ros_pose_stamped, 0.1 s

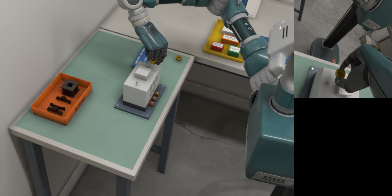R 435 -255 158, 1 0 -100, -91 42 0, 10, tips 15 29 124, 15 63 126, 6 45 62, -10 43 56, -22 42 51. Base. Camera 294 740 977, 11 -70 -71, -97 -22 7
pose: {position: {x: 0.4347, y: -0.2546, z: 0.1579}, orientation: {x: -0.540, y: 0.842, z: 0.000, w: 0.003}}
gripper: {position: 0.0100}
thumb: {thumb_x: 0.0150, thumb_y: 0.0288, thumb_z: 0.1244}
index: {index_x: 0.0152, index_y: 0.0626, index_z: 0.1255}
middle: {middle_x: 0.0064, middle_y: 0.0449, middle_z: 0.0624}
ring: {ring_x: -0.0100, ring_y: 0.0433, ring_z: 0.0555}
little: {little_x: -0.0218, little_y: 0.0416, little_z: 0.0511}
base: {forward: 0.0000, left: 0.0000, turn_left: 0.000}

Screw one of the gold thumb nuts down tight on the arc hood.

pose: {position: {x: 0.4534, y: -0.2063, z: 0.1666}, orientation: {x: -0.660, y: 0.752, z: 0.000, w: 0.003}}
gripper: {position: 0.0000}
thumb: {thumb_x: 0.0161, thumb_y: 0.0446, thumb_z: 0.1202}
index: {index_x: 0.0172, index_y: 0.0478, index_z: 0.1206}
ring: {ring_x: -0.0102, ring_y: 0.0436, ring_z: 0.0553}
little: {little_x: -0.0214, little_y: 0.0415, little_z: 0.0511}
